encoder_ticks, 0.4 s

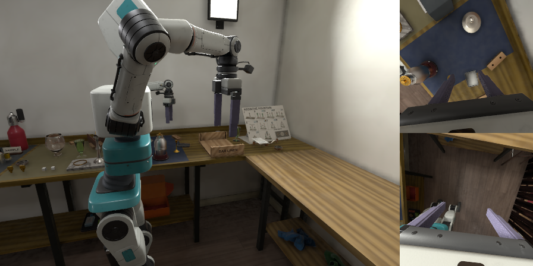R joints -14 137 34 105 -43 88 -145, 380 -283 374, 0 0 -100, 0 -100 0, 128. L joints 71 103 -65 104 -84 96 -22, 299 558 202, 0 0 -100, 40 92 0, 71. Torso joints 399. Base. Camera 106 -927 569, 26 92 -30, 96 -27 1
1884,3611,2430,3241,1557,3050,394,128,2859,3225,1310,3231,1090,3137,1800,71,399,0,0,2048

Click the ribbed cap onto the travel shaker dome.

1883,3611,2430,3240,1556,3050,392,128,2859,3224,1310,3232,1089,3138,1801,71,399,124,-1,2042
